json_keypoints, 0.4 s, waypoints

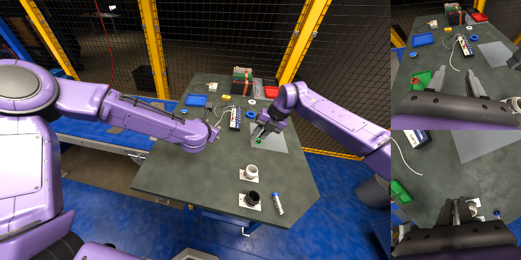R 586 -134 986, -5 25 -97, -20 -95 -24, 19. L 572 55 1021, 83 -17 -52, -31 -93 -18, 48. Camera 130 20 1426, 70 17 -70, 24 -97 0
{"right": {"points": [591.7, -164.6, 1101.9, 589.5, -115.8, 990.6, 581.9, -153.0, 981.3]}, "left": {"points": [472.4, 75.8, 1084.1, 562.1, 23.7, 1014.9, 582.9, 87.2, 1027.5]}}

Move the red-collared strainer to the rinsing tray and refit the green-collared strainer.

{"right": {"points": [608.3, -154.7, 1101.7, 594.6, -110.1, 990.8, 589.5, -128.7, 985.7]}, "left": {"points": [425.6, -9.4, 1076.2, 519.0, -74.7, 1025.5, 546.9, -17.0, 1048.2]}}
